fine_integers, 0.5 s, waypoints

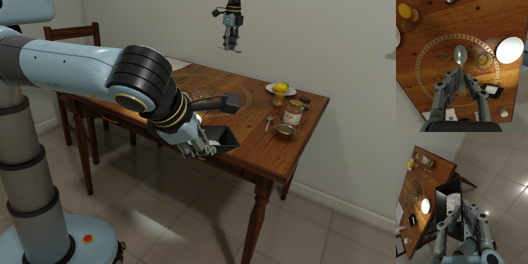R 634 59 260, 11 65 -75, 52 -68 -51, 4. L 329 786 274, 1 -1 -100, -23 -97 0, 11. Camera 842 -345 559, -42 75 -50, 85 52 7
63407,5892,26006,-23791,-6253,-3750,378,32875,78620,27421,31159,-3607,118,1120

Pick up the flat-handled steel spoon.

63447,5925,26155,-23771,-6244,-3750,0,41038,60473,27653,30641,-6885,-280,915
